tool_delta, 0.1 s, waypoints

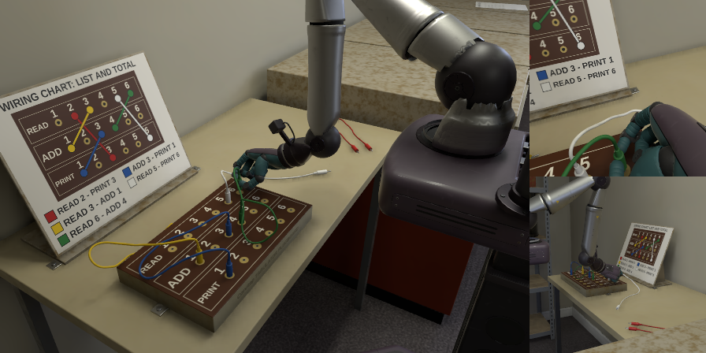R -66 550 855, -62 72 -31, -47 -2 88, 2, tips 17 34 106, 19 57 107, 7 45 63, -10 43 56, -22 41 51. Base. Camera 612, 0 52 85, 100 0 0

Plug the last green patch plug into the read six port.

R496499504500498501498t500504499i501494496m500500500r500500500l500500500 B500500500
